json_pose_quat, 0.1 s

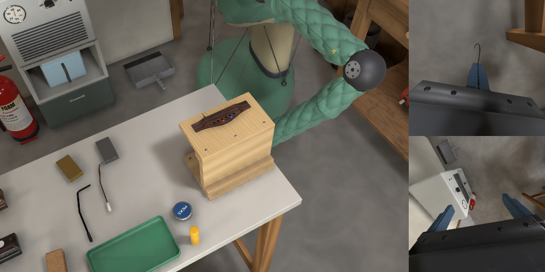R 767 2 1139, 0 0 -100, 0 100 0, 110. L 249 643 312, 0 0 -100, 90 -43 0, 1. Camera 725 1458 1867, -18 -55 -81, -93 36 -3
{"right": {"position": [0.767, 0.002, 1.139], "rotation": [0.001, 0.000, -1.000, 0.001], "gripper": 0.110}, "left": {"position": [0.249, 0.643, 0.312], "rotation": [0.000, -0.845, -0.535, -0.001], "gripper": 0.001}}

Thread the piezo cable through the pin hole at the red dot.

{"left": {"position": [0.248, 0.644, 0.315], "gripper": 0.000}}
